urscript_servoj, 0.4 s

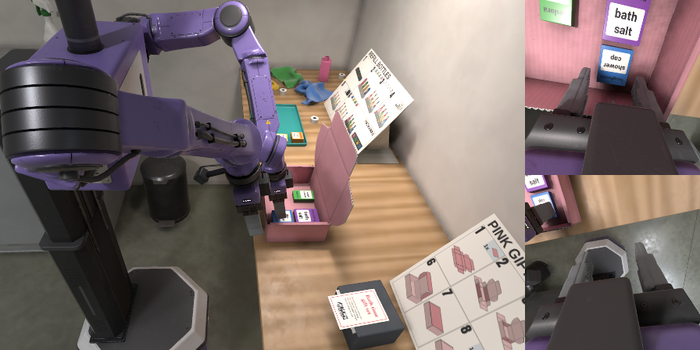R joints 155 42 23 137 86 55 -126, 398 -206 1056, 22 1 -98, 0 -100 0, 60. L joints 108 -3 47 89 -67 -55 102, 485 -35 912, 21 0 -98, 2 -100 0, 60. Torso joints 845. Base. Camera 341 -711 1632, 10 74 -66, 100 -6 7
servoj([2.6969, 0.7326, 0.4072, 2.3989, 1.4968, 0.9665, -2.1942]) # right
rq_move(92) # right
servoj([1.8770, -0.0497, 0.8166, 1.5577, -1.1759, -0.9533, 1.7837]) # left
rq_move(93) # left
set_torso([0.845])
set_base([0.000, 0.000, 0.0000])

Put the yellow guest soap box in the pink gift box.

servoj([2.6947, 0.7298, 0.4109, 2.3969, 1.4987, 0.9675, -2.1936]) # right
servoj([2.0380, 0.2380, 0.8007, 1.7760, -1.1549, -0.9800, 1.6559]) # left
rq_move(0) # left
set_base([0.000, 0.000, 0.0003])
